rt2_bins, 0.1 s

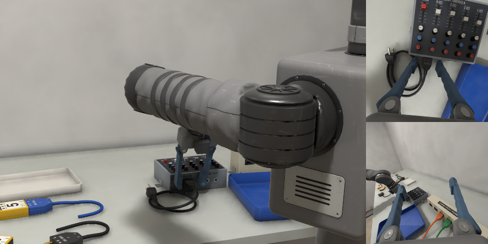R 405 -527 1138, 91 42 -7, 42 -91 -2, 124. L 563 -192 882, 25 -13 -96, -48 -88 -1, 51. Camera -427 1001 1446, 63 -73 -25, -76 -66 2

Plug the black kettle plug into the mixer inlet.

0 128 128 128 128 128 128 0 127 129 130 128 128 128 149
